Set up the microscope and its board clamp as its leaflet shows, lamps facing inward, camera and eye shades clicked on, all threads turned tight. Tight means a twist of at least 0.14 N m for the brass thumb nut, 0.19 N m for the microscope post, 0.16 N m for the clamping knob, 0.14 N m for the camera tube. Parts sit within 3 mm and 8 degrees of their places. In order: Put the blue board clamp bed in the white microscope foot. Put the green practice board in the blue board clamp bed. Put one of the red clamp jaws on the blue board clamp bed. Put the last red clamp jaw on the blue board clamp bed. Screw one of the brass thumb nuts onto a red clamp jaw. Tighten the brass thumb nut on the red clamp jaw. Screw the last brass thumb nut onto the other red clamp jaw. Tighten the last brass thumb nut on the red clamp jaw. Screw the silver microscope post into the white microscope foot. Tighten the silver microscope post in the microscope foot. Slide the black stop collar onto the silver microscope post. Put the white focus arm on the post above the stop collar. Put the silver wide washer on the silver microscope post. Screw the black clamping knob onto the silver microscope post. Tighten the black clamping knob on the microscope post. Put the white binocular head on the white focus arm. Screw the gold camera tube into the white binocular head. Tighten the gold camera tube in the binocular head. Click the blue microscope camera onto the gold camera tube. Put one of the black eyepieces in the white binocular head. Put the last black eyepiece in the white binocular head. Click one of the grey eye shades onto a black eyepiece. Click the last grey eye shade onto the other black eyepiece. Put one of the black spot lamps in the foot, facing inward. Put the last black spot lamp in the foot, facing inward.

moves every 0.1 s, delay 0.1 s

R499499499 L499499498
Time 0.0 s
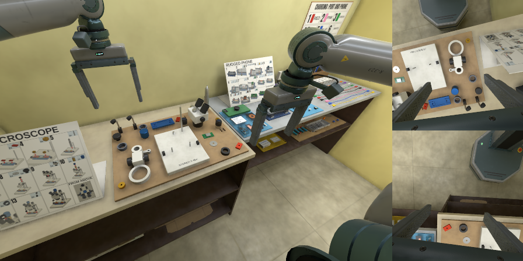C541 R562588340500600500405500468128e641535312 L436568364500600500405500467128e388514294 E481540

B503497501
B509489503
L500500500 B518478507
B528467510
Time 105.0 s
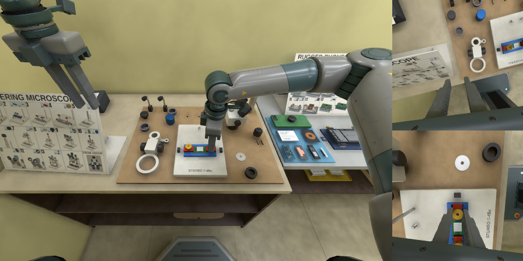C548 R516625338500600500484500401024e600546332 L427569332500600500599500489032e356523290 E500548

R501499499500523500500
R501499499500546500500e500497500
R501499499500565500500
R501499499500574500500
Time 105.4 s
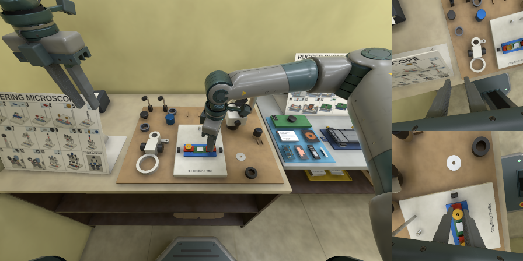C548 R516625338500600500449500414024e600545332 L427569332500600500599500489032e356523290 E500548

R501499499500576500500
R501499499500577500500
R501499499500578500500e501499500
R501499499500578500500
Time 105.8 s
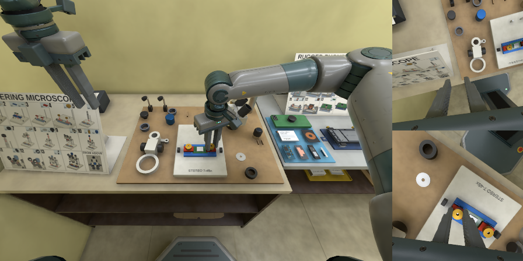C548 R516625338500600500402500479024e600546332 L427569332500600500599500489032e356523290 E500548

R501499499500578500500
R501499499500578500500
R501499499500578500500e501501500
R501499499500578500500
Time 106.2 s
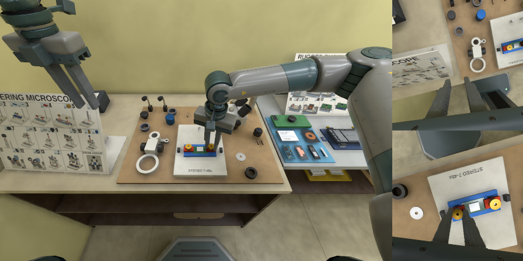C548 R516626338500600500426500567024e600545332 L427569332500600500599500489032e356523290 E500548

R500499499501578500500
R500499499501578500500e500497500
R500499499501578500500
R500499499500578500500
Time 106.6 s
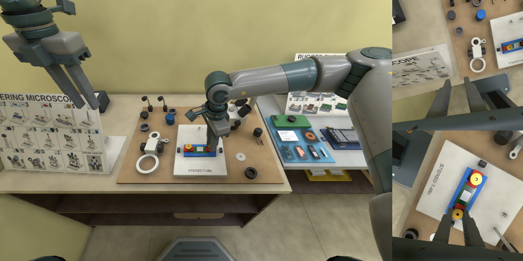C548 R516625337500600500490500599024e599544332 L427568332500600500599500489032e356522290 E500548

R500499499500578500500
R500499499501578500500
R500499499501578500500e501498500
R501499499501578500500
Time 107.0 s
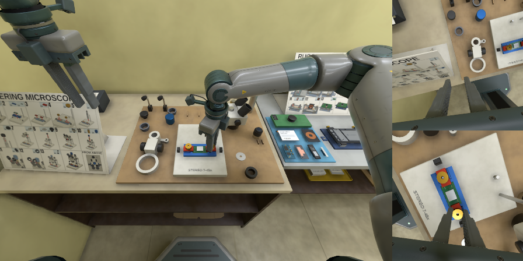C548 R516625337500600500574500567024e599544332 L427568332500600500599500489032e356522290 E500548

R501499499501578500500
R501499499501578500500
R501499500501578500500e500498500
R501499500500578500500
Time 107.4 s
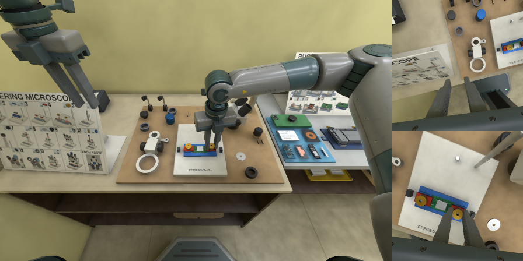C548 R516625337500600500600500500024e600544331 L427568332500600500599500489032e356522290 E500548

R501499500500578500500
R501499500500578500500
R501499500500578500500
R501499499500575500500e500499500
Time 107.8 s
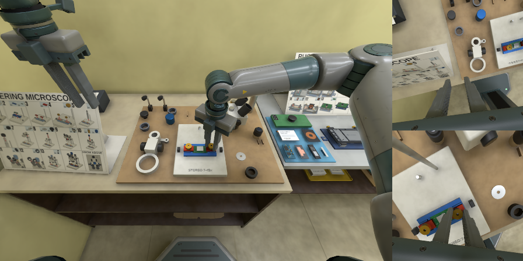C548 R516625338500600500567500425024e600544331 L427568332500600500599500489032e356522291 E500548

R501499499500555500500
R501499499500532500500
hold
hold
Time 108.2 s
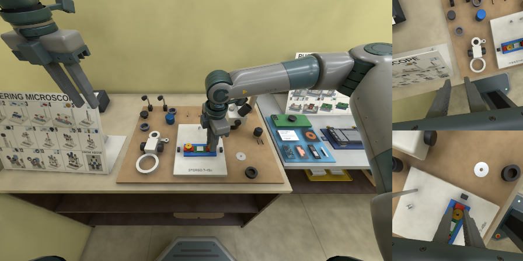C548 R516625337500600500525500403024e600543331 L427568332500600500599500489032e356522290 E500548

hold
hold
R501499499500500500510
R501499499500496500509
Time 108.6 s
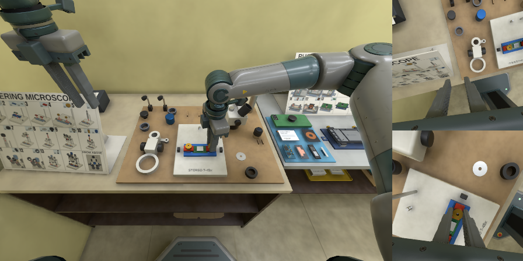C548 R516625337500600500524500403033e600543331 L427568332500600500599500489032e356522290 E500548

R501499499500477500500
R501499499500454500500
R501500499500436500500e498502501
R501500499501427500500
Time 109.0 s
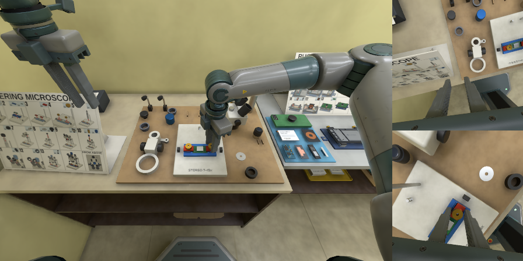C548 R516625337500600500565500424033e600544331 L427568332500600500599500489032e356523290 E500548

R500500499501423500500
R500500499500422500500
R501499499500422500500e500501500
R501499499500422500500
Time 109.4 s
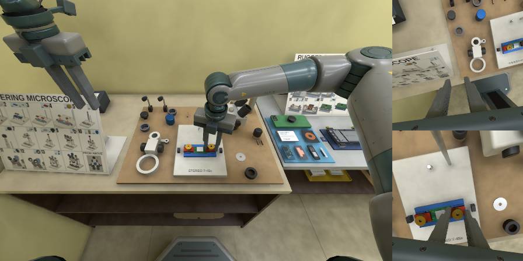C548 R516626337500600500599500487033e599545332 L427569332500600500599500489032e356523290 E500548

R501499499500422500500
R501499499500422500500
R501499499500422500500e500501500
R501499499500422500500
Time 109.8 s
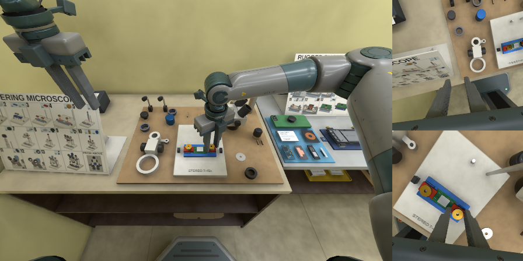C548 R516626337500600500576500565033e599545332 L427569332500600500599500489032e356523290 E500548

R501499499500422500500
R500499499500422500500e501501500
R500499499500422500500
R501499499500422500500
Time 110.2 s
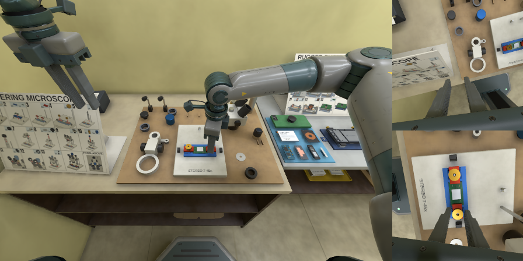C548 R516626337500600500502500600033e600545332 L427569332500600500599500489032e356523290 E500548

R501499499500422500500e499500500
R501500499500422500500
R501499499500422500500
R501499499500422500500
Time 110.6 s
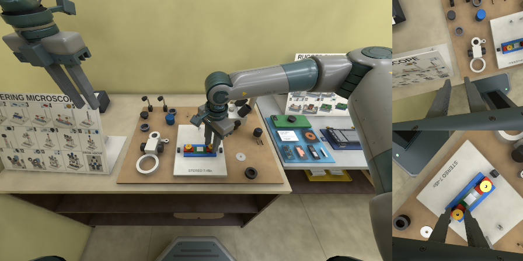C548 R516626337500600500427500568033e600545332 L427569332500600500599500489032e356523290 E500548

R501499499500422500500e500502500
R501500499500422499500
R501499499500422499500
R501499499500422499500e497501501
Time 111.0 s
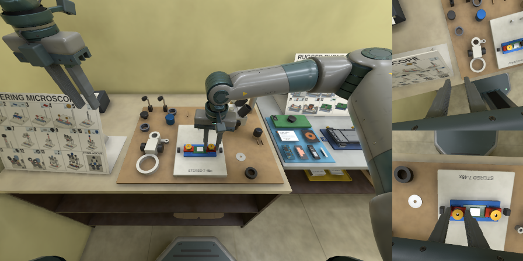C548 R516626337500600500400500491033e600546332 L427569332500600500599500489032e356523290 E500548

R500499500500422500500
R500499500500422500500e500498500
R501499499500422500500
R501499499500426500500
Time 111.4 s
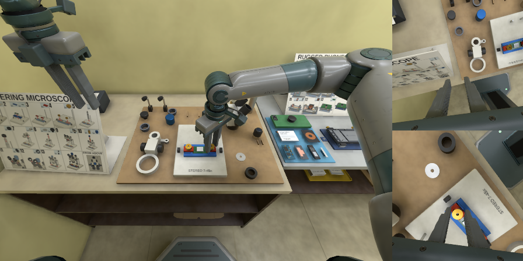C548 R516625338500600500440500420033e600545332 L427569332500600500599500489032e356523290 E500548

R501499499500446500500
R501500499500468500500
hold
hold
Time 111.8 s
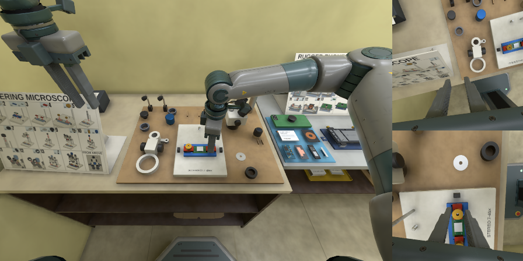C548 R516625337500600500484500401033e600545332 L427568332500600500599500489032e356522290 E500548

hold
hold
R501499499500500500482
hold
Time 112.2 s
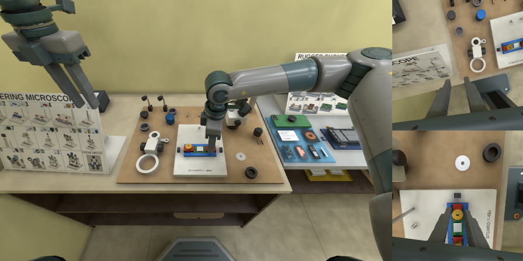C548 R516625337500600500484500401025e600545332 L427568332500600500599500489032e356522290 E500548

hold
hold
R500499499500504500500
R500499499500524500500
R500499499500547500500e498499501
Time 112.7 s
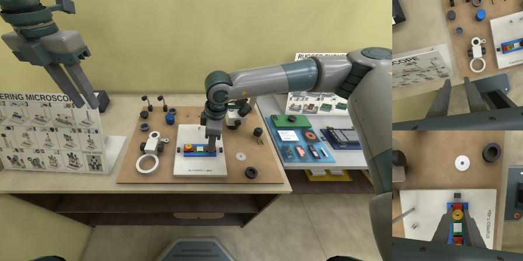C548 R516625337500600500473500404025e600546332 L427568332500600500599500489032e356522290 E500548

R501499499500565500500
R501499499500573500500
R501499499500576500500e499500500
R501499499500578500500
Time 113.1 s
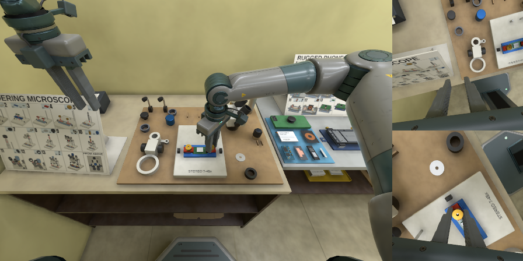C548 R516627337500600500420500441025e600547332 L427570332500600500599500489032e356523290 E500548

R501499499500578500500
R501499499500578500500e499499500
R501499499500578500500
R501499499500579500500
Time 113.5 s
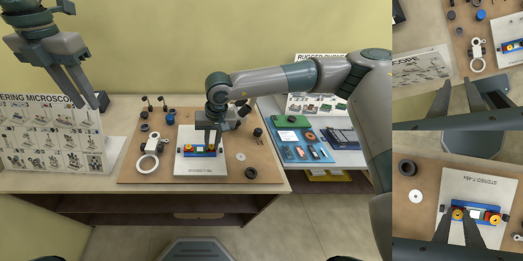C548 R516626337500600500402500520025e600546331 L427569332500600500599500489032e356523290 E500548

R501499499500579500500
R501499499500578500500e500498500
R501499499500578500500
R501499499500578500500
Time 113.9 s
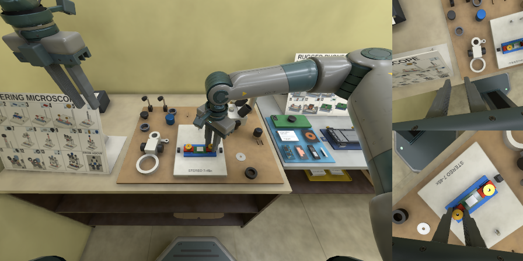C548 R516626337500600500450500587025e600545331 L427569332500600500599500489032e356523290 E500548

R501499499500578500500
R501499499500578500500
R501499499500578500500e500498500
R501499499500579500500
